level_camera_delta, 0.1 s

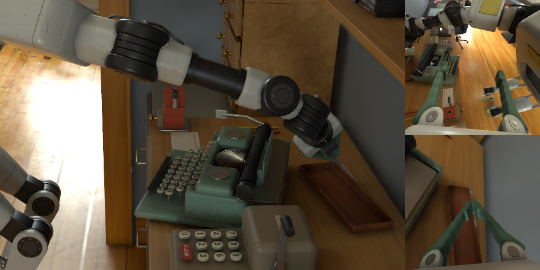R 317 654 1368, 38 62 68, 73 -66 19, 0. L -160 342 1645, -16 50 -85, -98 5 21, 124. Camera 750, 1 41 91, 100 -3 0

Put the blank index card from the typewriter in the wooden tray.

R501506499500500499500 L499500500500500500500
